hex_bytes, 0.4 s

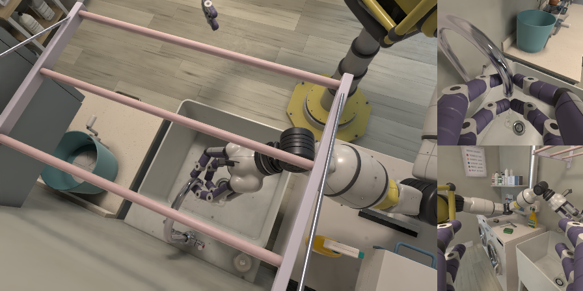R -13 723 756, 58 9 -81, -81 0 -59, 202, tips 29 -117 235, 29 116 235, -29 116 235, -29 -116 235. L -153 851 167, -79 61 -8, -10 0 99, 16, tips 30 17 233, 29 -24 235, -29 -11 231, -29 11 231. Camera 1946, -11 94 31, 99 12 0

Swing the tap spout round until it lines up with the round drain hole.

8008008028018008000008008008008008008008008008008008008007EB7FD78A801800800B357FF96680E8006927EA80065B82B80099882B
